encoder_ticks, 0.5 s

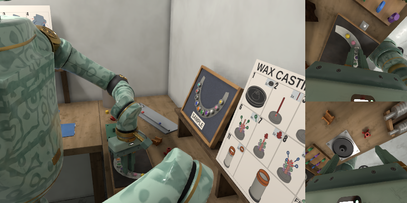R joints 61 59 -58 103 112 -116 81, 457 -342 962, 0 0 -100, -8 -100 0, 110. L joints 56 24 -78 113 96 -120 67, 350 59 877, 0 -1 -100, -84 -55 0, 12. Torso joints 366. Base. Camera 417 -593 1394, 1 92 -39, 100 -1 1
2739,2722,1387,3220,3327,725,2973,110,2690,2321,1156,3332,3143,677,2812,12,366,0,0,2048

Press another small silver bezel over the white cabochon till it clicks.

2738,2722,1387,3220,3326,725,2973,110,2691,2320,1156,3330,3144,677,2813,22,366,0,0,2048
